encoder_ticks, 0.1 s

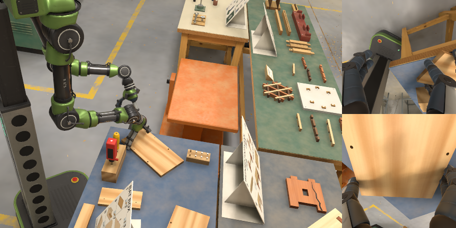R joints -2 -11 87 18 -39 152, 435 -186 785, 0 -1 -100, -94 -35 0, 126, tips 0 -92 135, 12 91 136, -12 88 138. L joints -22 7 77 37 -66 129, 452 -13 844, -19 -5 -98, 38 -92 -3, 112, tips 0 65 146, 12 -64 146, -12 -64 146. Torso joints 764. Base. Camera -243 -1361 2108, 46 62 -64, 84 -53 9
2020,1923,3034,2251,1610,3775,126,0,-92,135,12,91,136,-12,88,138,1796,2125,2928,2467,1296,3515,112,0,65,146,12,-64,146,-12,-64,146,764,0,0,2048

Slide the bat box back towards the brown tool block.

1952,1887,3059,2302,1603,3701,126,0,-87,138,12,86,139,-12,83,140,1796,2124,2929,2467,1296,3515,112,0,65,146,12,-64,146,-12,-64,146,764,0,0,2048
